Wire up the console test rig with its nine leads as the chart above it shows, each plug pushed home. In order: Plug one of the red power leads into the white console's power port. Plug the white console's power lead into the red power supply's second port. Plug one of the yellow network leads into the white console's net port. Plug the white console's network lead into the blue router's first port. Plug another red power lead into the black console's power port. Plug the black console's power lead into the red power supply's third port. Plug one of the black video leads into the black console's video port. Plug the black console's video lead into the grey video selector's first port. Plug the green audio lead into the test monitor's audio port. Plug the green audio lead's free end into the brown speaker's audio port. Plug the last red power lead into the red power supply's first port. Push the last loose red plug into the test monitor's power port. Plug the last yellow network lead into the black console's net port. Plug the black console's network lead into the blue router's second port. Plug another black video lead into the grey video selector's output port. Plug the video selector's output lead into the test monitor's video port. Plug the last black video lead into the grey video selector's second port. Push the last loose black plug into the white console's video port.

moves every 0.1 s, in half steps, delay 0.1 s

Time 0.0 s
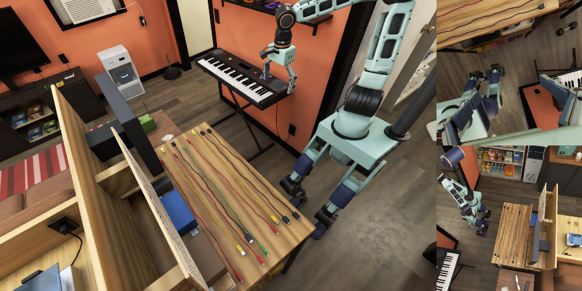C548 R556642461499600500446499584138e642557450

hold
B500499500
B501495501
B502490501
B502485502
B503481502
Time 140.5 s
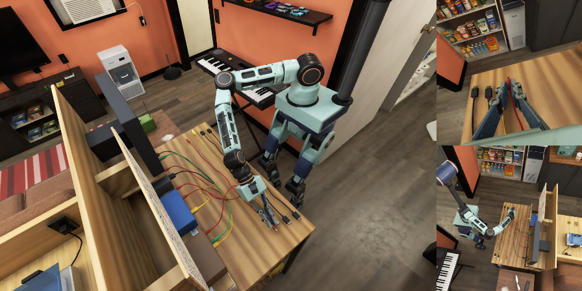C548 R530707332540565436416499446011e497629459

R490396511500534498500
R488402511501534498500
R481408515502534500500
R472420521500536500500
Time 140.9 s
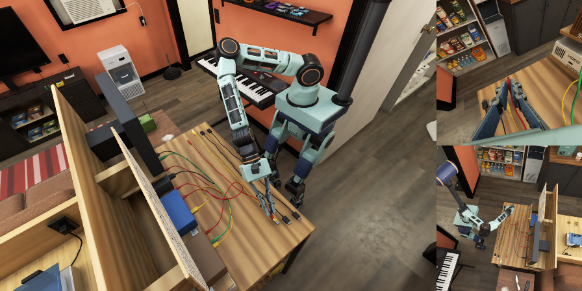C548 R527684334523565427405499469011e504594461

R462432530500536500500
R450448539500536500500
R440460548500536500500
R430472557500536500500
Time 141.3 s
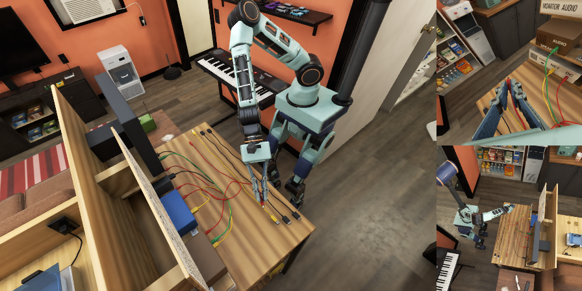C548 R519668341502565424400499497011e521566461

R425482562500536500500
R421488565500536500500
R422490567500538500500
R425498564500538500500
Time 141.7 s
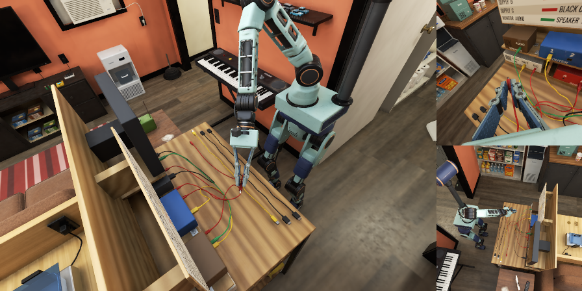C548 R503664354482564426403500524011e533555464

R432510558502536501500
R438526550502536501500
R445542544502538500500
R457564535500538500500
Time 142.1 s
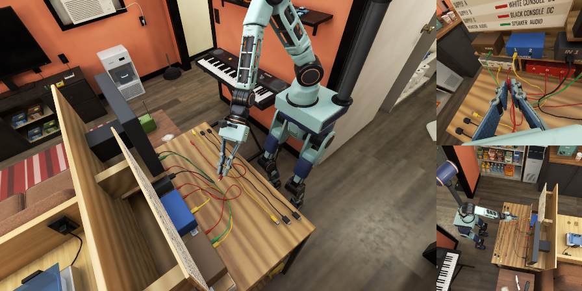C548 R487665367462564433413500550011e540551460

R465582525502538501500
R460590512502538501500
R452584497502534501500e447558418
R438558474504526499500e458552432
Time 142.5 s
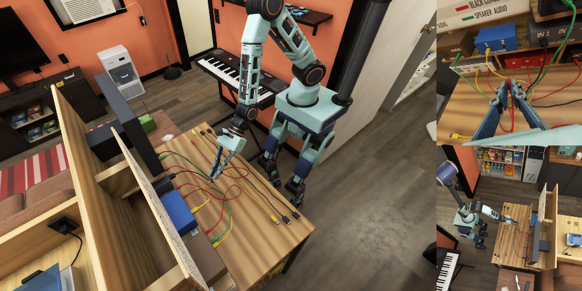C548 R477681372445564446430501572011e533557444

R424532453502516500500e475542442
R426526442502510500500e481544447
R437532444500508500500
R465548457
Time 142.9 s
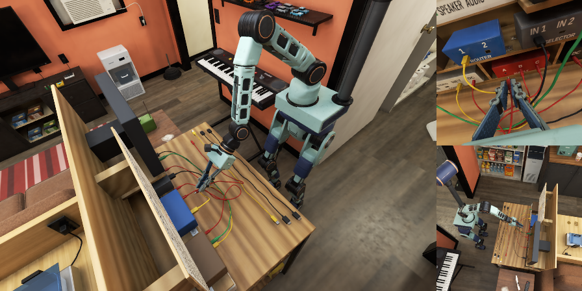C548 R462691364438565456442500581011e526568431

R493558473
R506552484500500502500
R507538488
R504518493
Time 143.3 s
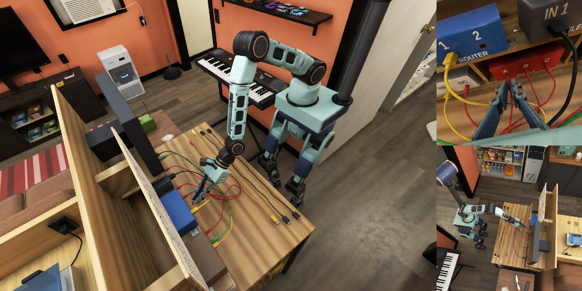C548 R457701357436564457444499583011e521579423

hold
R500500500
hold
hold
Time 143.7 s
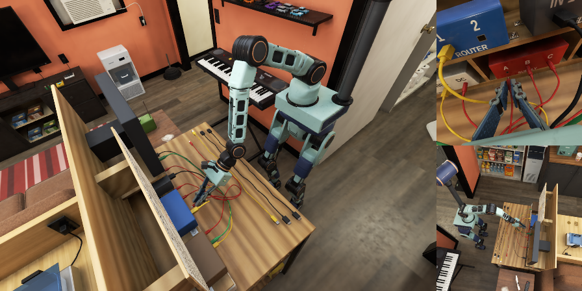C548 R458704356436564457444499583011e521581422

R495500497
R488498493
R485498491
R488500493
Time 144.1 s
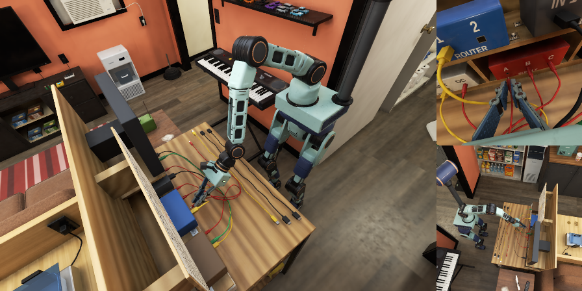C548 R457703355436564457444499583011e521581422

R490500494
R492500494
R492500494
R492502494
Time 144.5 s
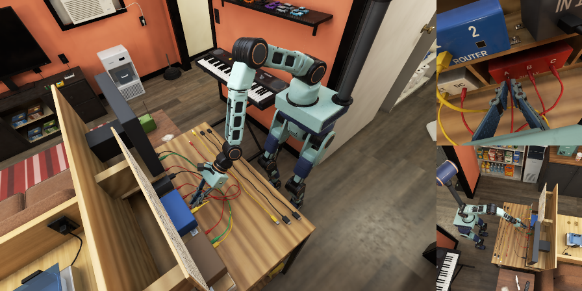C548 R454703354436564457444499583011e521582421

R492502494
hold
hold
R490500492
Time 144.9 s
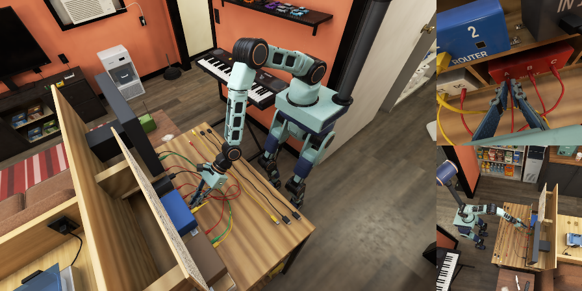C548 R454703354437565458444499583011e521582420

R483498490
R480498486
R478496485
R480496486
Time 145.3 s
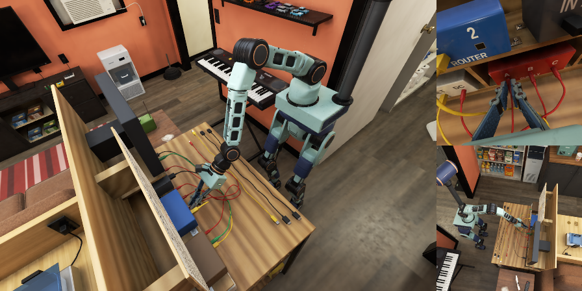C548 R453704353437566458444499583011e521582420

hold
R490496492
R495498497
R500498500
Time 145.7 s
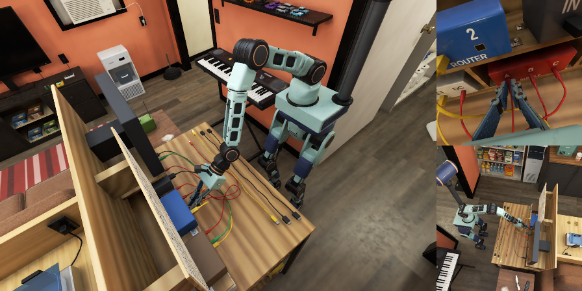C548 R452704353437566458444499583011e521582420

R502498501
R502498501498502500500
hold
hold
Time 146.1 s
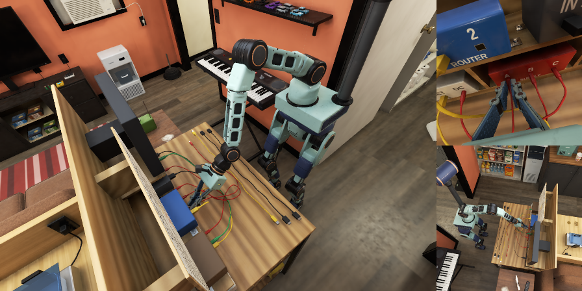C548 R453704353437564457444500583011e520583420

R502498501500500500510
hold
hold
hold
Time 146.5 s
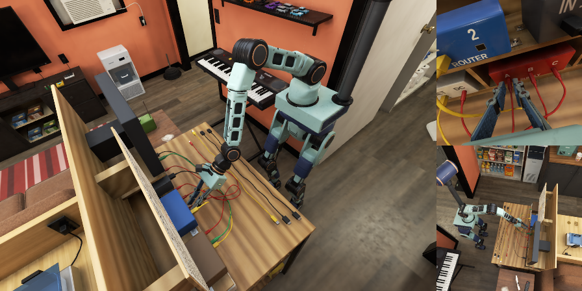C548 R453703353437564457444500583021e521582420

R508492506
R522474515
R537454526500502500500
R554440536500508500500
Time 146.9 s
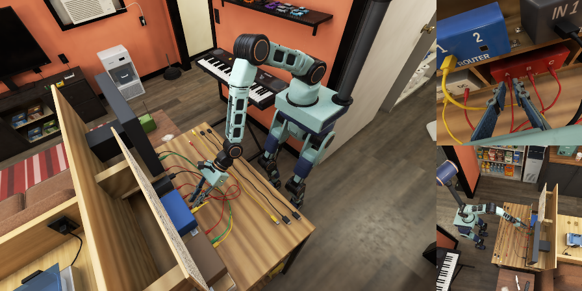C548 R456699355436564457444500583021e522579421

R567438545500516500500
R570440551502524500500e570432501
R571444553502530500500
R573446554500532500500
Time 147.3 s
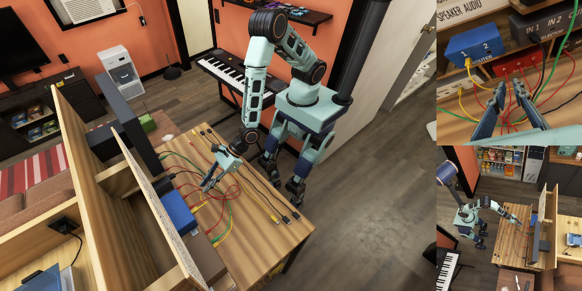C548 R470686366431564466456500590021e534564424

R574446556502532501500
R568446559502532501500
R556450567502534500500
R538458577502538500500
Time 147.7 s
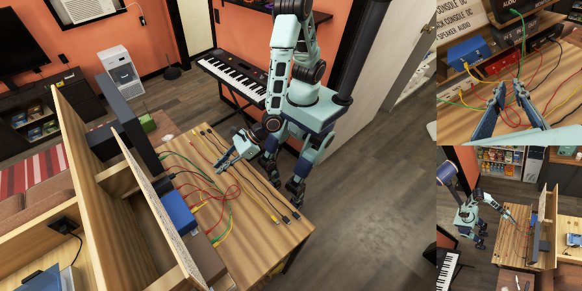C548 R486674379425564483478500598021e552552426

R515470585500538500500
R490482591500538500500
R465492593502538500500
R450500591502534500500
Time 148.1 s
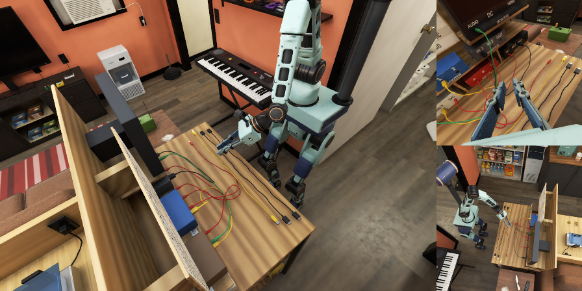C548 R487668398423564504505500600021e560546432

R444504588500532500500
R441506587500532500500
R441508587500532500500e461514510
R441508587500530500500
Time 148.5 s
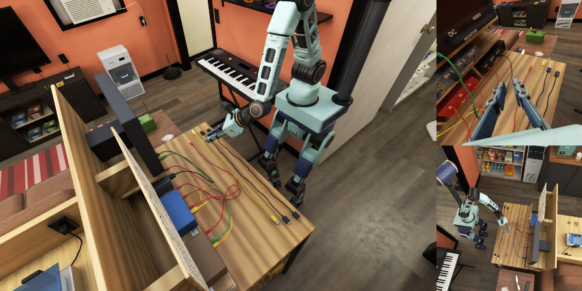C548 R474669417427564523530500595021e555547433

R439508587500530500500
R441510585502530500500
R442522580502530501500
R443536576500532502500
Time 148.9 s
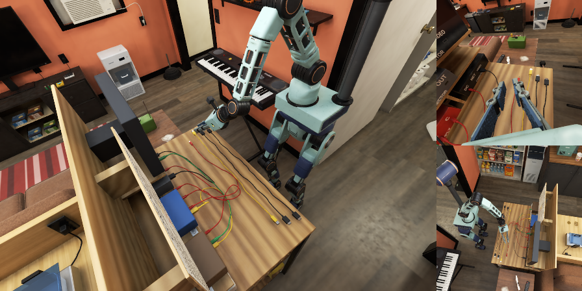C548 R460671436435565539551499586021e546551435

R448554564500532500500
R454572546500530500500
R462588530500526502500
R471598515500524502500
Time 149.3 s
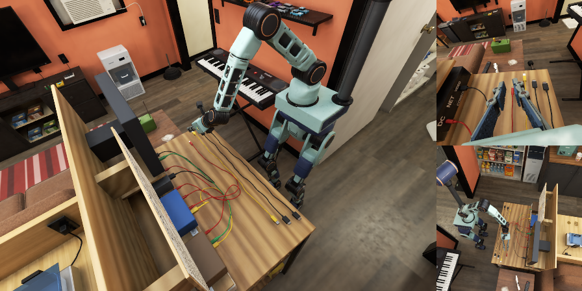C548 R448685449446565554570499571021e531563432

R477592508500520500500
R480580503498516500500
R486560501499510502500
R492542500499506502500
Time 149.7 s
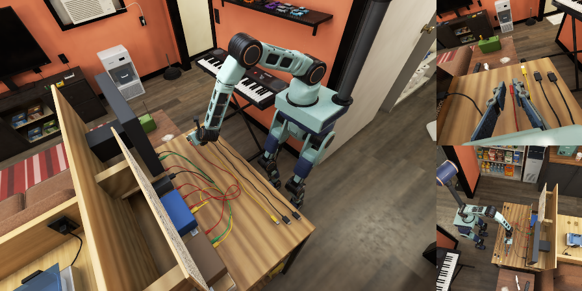C548 R443704451455564562580500560021e517582427

R494524500500504500500
R498510500
hold
hold
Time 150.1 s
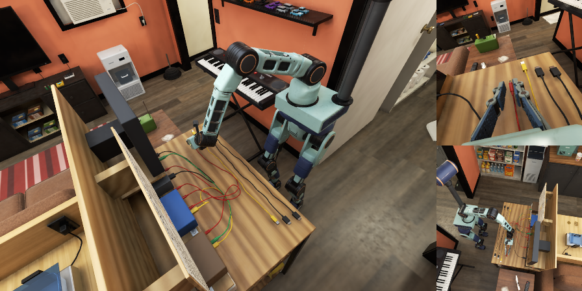C548 R442709451456564563582499557021e514588426

hold
R497512503
R496522507
R496528507
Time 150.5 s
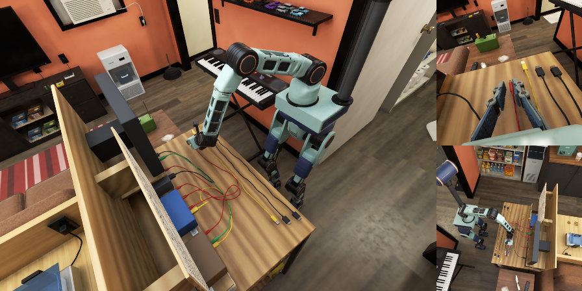C548 R442710451456564563582500558021e514589426

R497528503
R500522500
R502516500
hold
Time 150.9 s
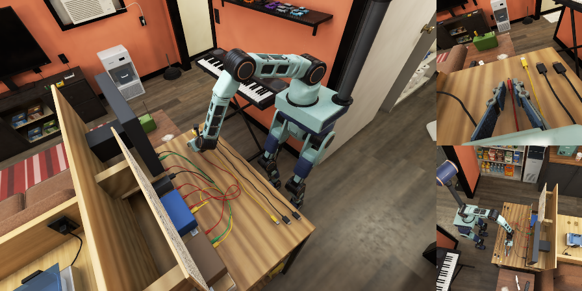C548 R442716452456564563582500557021e512594425

hold
R500500500498500500479
hold
hold
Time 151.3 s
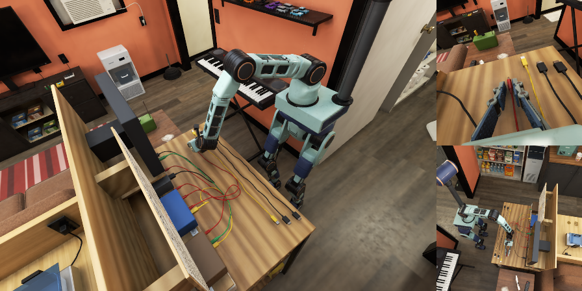C548 R442716452456565562582500558014e512594425

hold
hold
hold
hold
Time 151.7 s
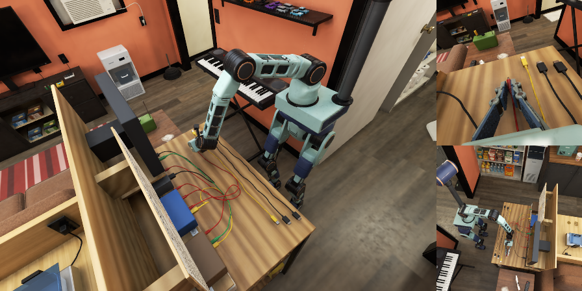C548 R442716452456565562582500558011e512594425

hold
R503476495500496500500
R506452490500490500500
R506428490500480500500
R502418491502472500500
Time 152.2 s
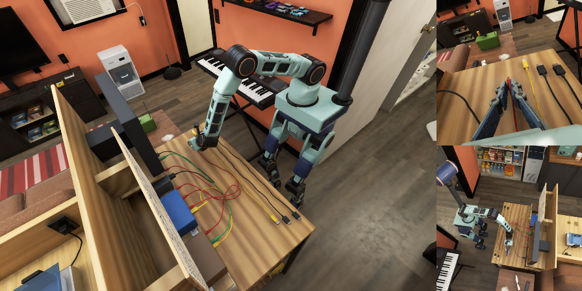C548 R442711451454565560580500561011e514589425

R500420494500468500500
R497430497500466500500
R497436495500464500500
R498438490502466500500
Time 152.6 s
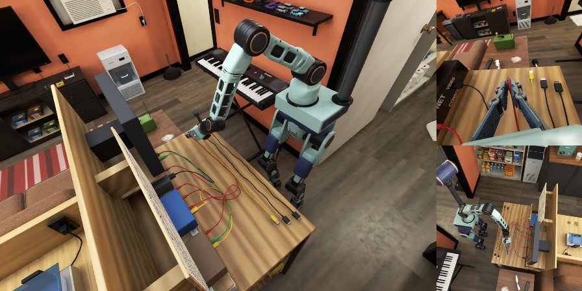C548 R442694449440565547562501578011e524571429

R498442484502464500500
R497446478500464500500
R497448472498466500500
R498450467500466500500
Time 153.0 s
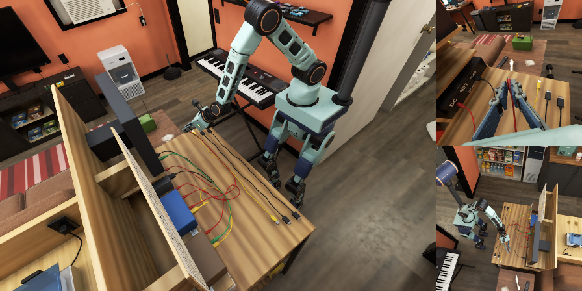C548 R442681446429564530539500592011e533559436

R497452464500464500500
R498454459500464500500
R500454457500464500500
R499456453500464500500
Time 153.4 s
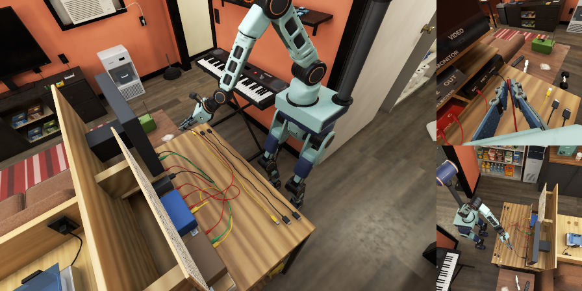C548 R442670438424564510513500599011e541551444

R498458451498464500500
R498458449498464500500
R498458451498464500500
R498458451500464500500
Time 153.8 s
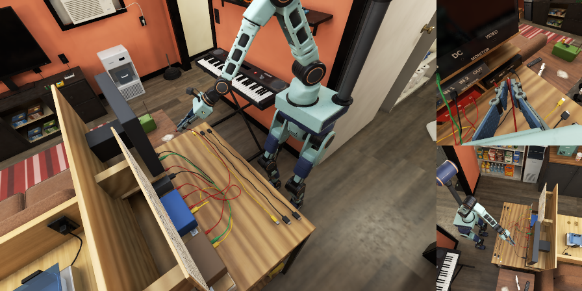C548 R442661427424564489486500599011e547547452

R496458450500462500500
R491462447498464500500
R469472442498466500500
R450486438498470500500
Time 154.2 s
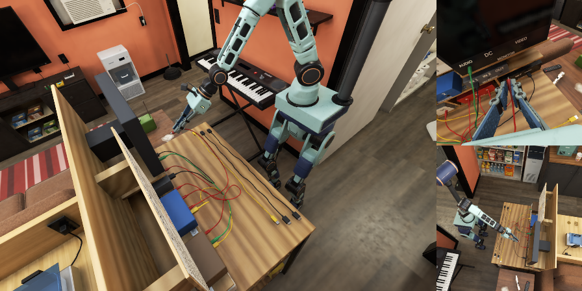C548 R442652416430565470459499591011e548546463

R441502445498478499500
R447512460498488500500
R460512471498494500500
R472508480500496500500
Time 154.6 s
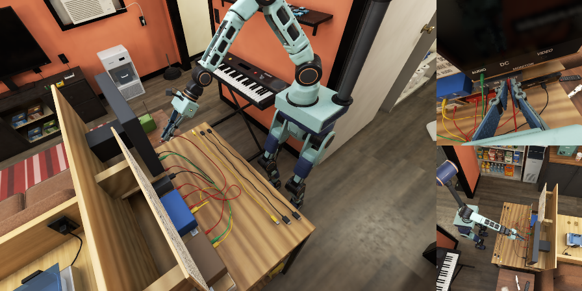C548 R430651405437565458445500583011e536553470

R485504491
hold
hold
hold
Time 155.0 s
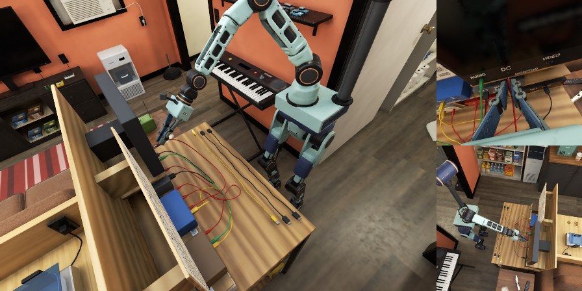C548 R427652402437565457443500582011e532556469

hold
hold
R493500496
R488498493502500500500
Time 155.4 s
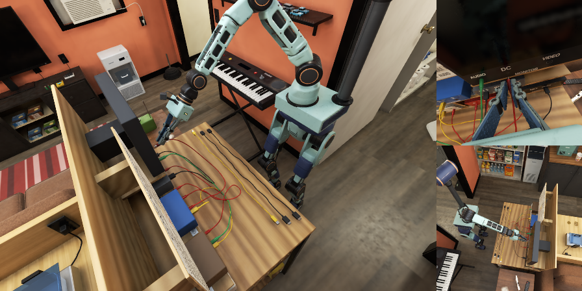C548 R427652402437565457443500582011e532556469

R488498493
R490500494
R491500496
R491500496
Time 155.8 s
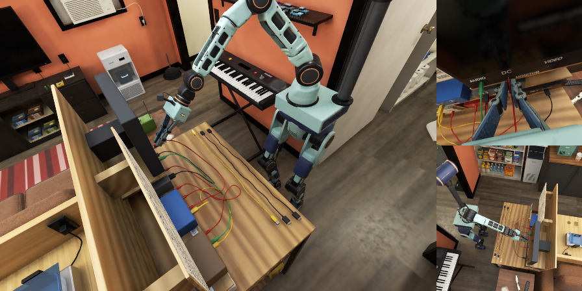C548 R424652400438566458443499582011e530557467

R492500494
R492500494
R492500494
hold
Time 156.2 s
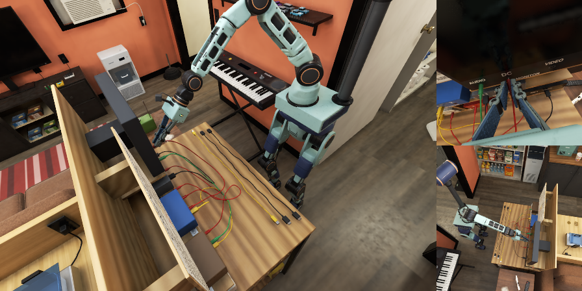C548 R423652400438566458443499582011e530558466

hold
R490500492
R485500489
R480500486
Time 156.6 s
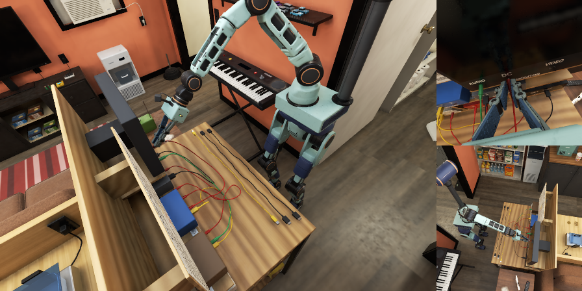C548 R423652399438566458443499582011e529558466

R478500485
hold
hold
R490498492
